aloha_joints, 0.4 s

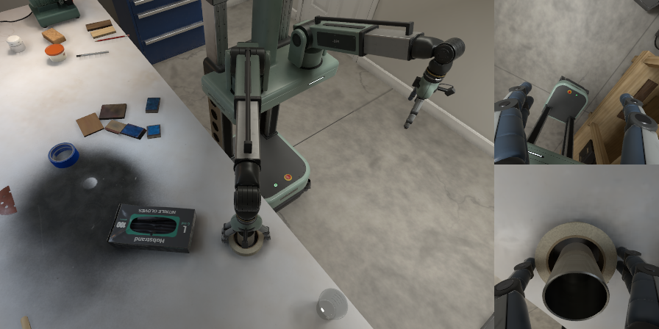R joints 36 96 232 0 -95 90, 578 -550 921, 1 0 -100, -58 -81 0, 120, tips 0 -70 146, 12 67 148, -12 67 147. L joints 0 112 153 0 -112 118, 580 170 1073, 0 0 -100, 47 -88 0, 126, tips 0 75 145, 12 -74 147, -12 -74 147. Torso joints 590. Camera 873 -781 1848, -46 35 -82, 58 81 2
[0.001, 1.961, 0.153, -0.001, -1.961, 2.057, 1.00, 0.000, 0.075, 0.145, 0.012, -0.074, 0.147, -0.012, -0.074, 0.147, 0.625, 1.673, 0.232, 0.002, -1.666, 1.568, 0.95, 0.000, -0.070, 0.146, 0.012, 0.067, 0.148, -0.012, 0.067, 0.147, 0.590]

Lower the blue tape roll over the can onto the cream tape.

[0.001, 1.961, 0.153, -0.001, -1.961, 2.057, 1.00, 0.000, 0.075, 0.145, 0.012, -0.074, 0.147, -0.012, -0.074, 0.147, 0.625, 1.682, 0.232, 0.003, -1.675, 1.567, 1.00, 0.000, -0.075, 0.146, 0.012, 0.074, 0.146, -0.012, 0.074, 0.147, 0.590]
